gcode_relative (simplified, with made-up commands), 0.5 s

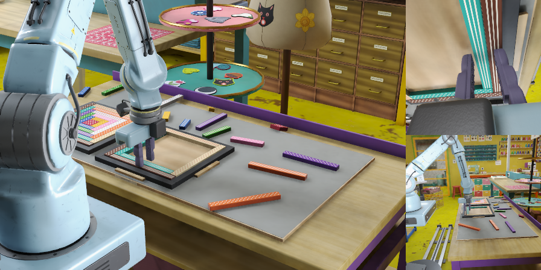R 448 126 755, 2 0 -100, -100 0 -2, 24. Base. Camera -446 -706 1352, 73 55 -41, 60 -80 -1

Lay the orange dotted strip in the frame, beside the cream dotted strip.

G91 G1 X-0.3 Y-8.6 Z18.0 A0.0 B0.0 C2.0 S24.2
